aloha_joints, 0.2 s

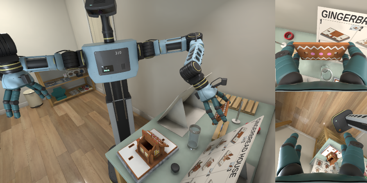R joints 112 82 -87 115 103 -110 -114, 383 -365 361, 0 0 -100, -86 50 0, 112, tips 19 -66 131, 19 66 131, -19 66 131, -19 -66 131. L joints 111 66 -122 111 -131 73 4, 556 387 244, 52 43 -74, 63 -78 -1, 112, tips 19 71 128, 19 -71 128, -19 -69 130, -19 69 130. Torso joints 810. Base. Camera 919 -56 606, -87 19 -45, 26 96 -8
[1.935, 1.158, -2.123, 1.944, -2.278, 1.283, 0.063, 1.00, 0.019, 0.071, 0.128, 0.019, -0.071, 0.128, -0.019, -0.069, 0.130, -0.019, 0.069, 0.130, 1.949, 1.424, -1.527, 2.014, 1.806, -1.920, -1.982, 1.00, 0.019, -0.066, 0.131, 0.019, 0.066, 0.131, -0.019, 0.066, 0.131, -0.019, -0.066, 0.131, 0.810, 0.000, 0.000, 0.000]

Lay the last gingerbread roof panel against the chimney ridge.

[1.935, 1.166, -2.124, 1.942, -2.280, 1.275, 0.057, 1.00, 0.019, 0.066, 0.130, 0.019, -0.064, 0.131, -0.019, -0.063, 0.132, -0.019, 0.063, 0.132, 1.951, 1.416, -1.526, 2.018, 1.809, -1.922, -1.970, 1.00, 0.019, -0.066, 0.131, 0.019, 0.066, 0.131, -0.019, 0.066, 0.131, -0.019, -0.066, 0.131, 0.810, 0.001, -0.002, -0.006]
